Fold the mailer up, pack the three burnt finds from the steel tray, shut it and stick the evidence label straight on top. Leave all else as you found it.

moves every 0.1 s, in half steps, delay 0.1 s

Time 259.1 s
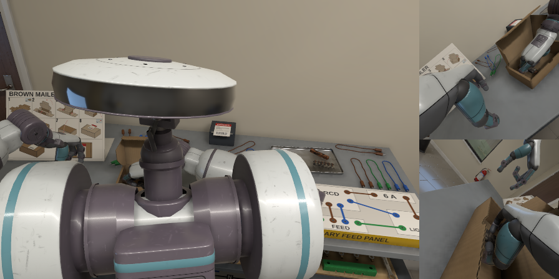C533 R440714498482593532402480505015t524533633i526581635m509555579e580682442 L385681482500600500472500404049t521490653i521395655m509446593e316634361

R500458494506500500500t500497500i499505500m500500507e506484508
R500450489506502500500t500501500i500501500m500500507e506482508
R500440483510502499500m500500507
R504434476513502499500m500499506
R518432467510502493500m500500504
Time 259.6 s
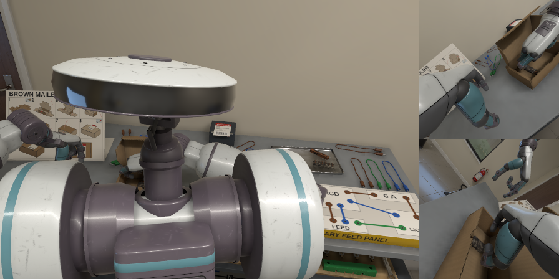C533 R440699495483590540402480505020t524530633i526586635m509554591e582678444 L385681482500600500472500404049t521490653i521395655m509446593e316634361

R538436462506502489500m500500502
R569446465501500484500
R595462470497500483500
R615478482494500486500
R626490493493500490500
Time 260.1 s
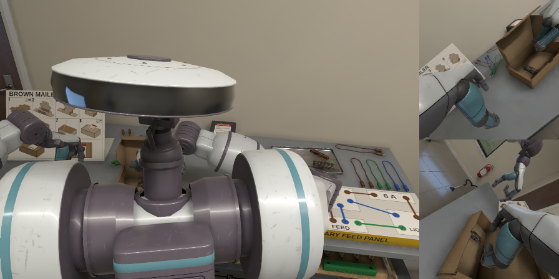C533 R460687486495591542400492505020t524530633i526586635m509554593e596668442 L385681482500600500472500404049t521490653i521395655m509446593e316634361

R630494500492500492500
R630494500492498492500
R627494503492500492500
R626498507492502492500e592436439
R626502518492516497500e585440432
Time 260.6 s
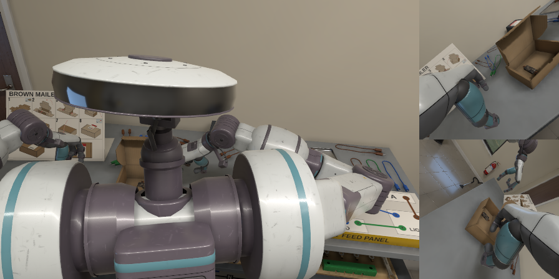C533 R491685486500593537400498505020t524530633i526586635m509554593e619656430 L385681482500600500472500404049t521490653i521395655m509446593e316634361

R624506531493532501500e578448425
R623508538493542504500
R620508544494544506500
R619512545496544504500
R619510545496544504500
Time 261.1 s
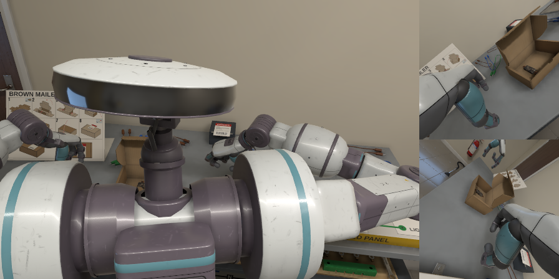C533 R528687495509595529409496540020t524530633i526586635m509554593e641640407 L385681482500600500472500404049t521490653i521395655m509446593e316634361

R619510545496544504500
R620510547497546506500
R620510547497546506500
R622510545496544504500
R619510545496544504500
